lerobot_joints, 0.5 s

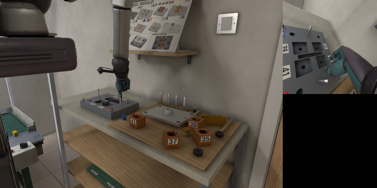R joints -11 70 16 100 -29 -22 -14, 478 280 74, 3 3 -100, 55 83 5, 11, tips 15 27 125, 16 64 126, 7 44 66, -10 42 57, -22 40 52. Torso joints 875. Base. Camera -9 -557 380, 58 76 -29, 80 -60 -1
{"j1.pos": -11.3, "j2.pos": 70.2, "j3.pos": 16.1, "j4.pos": 99.8, "j5.pos": -29.2, "j6.pos": -22.4, "j7.pos": -13.6, "grip.pos": 12, "thumb_x.pos": 15.2, "thumb_y.pos": 27.4, "thumb_z.pos": 124.7, "index_x.pos": 15.9, "index_y.pos": 63.5, "index_z.pos": 125.6, "middle_x.pos": 6.8, "middle_y.pos": 43.9, "middle_z.pos": 66.3, "ring_x.pos": -9.8, "ring_y.pos": 42.1, "ring_z.pos": 57.2, "little_x.pos": -21.7, "little_y.pos": 39.9, "little_z.pos": 52.1, "t1.pos": 874.7, "forward.pos": 0.0, "left.pos": 0.0, "turn_left.pos": 0.0}

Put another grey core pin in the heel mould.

{"j1.pos": 18.4, "j2.pos": 74.5, "j3.pos": 29.7, "j4.pos": 96.5, "j5.pos": -59.0, "j6.pos": -9.2, "j7.pos": -9.8, "grip.pos": 11, "thumb_x.pos": 15.2, "thumb_y.pos": 28.8, "thumb_z.pos": 124.7, "index_x.pos": 15.3, "index_y.pos": 64.0, "index_z.pos": 125.6, "middle_x.pos": 6.4, "middle_y.pos": 43.1, "middle_z.pos": 73.6, "ring_x.pos": -9.8, "ring_y.pos": 40.2, "ring_z.pos": 65.4, "little_x.pos": -20.7, "little_y.pos": 38.8, "little_z.pos": 58.1, "t1.pos": 874.6, "forward.pos": -0.1, "left.pos": -0.2, "turn_left.pos": 0.0}
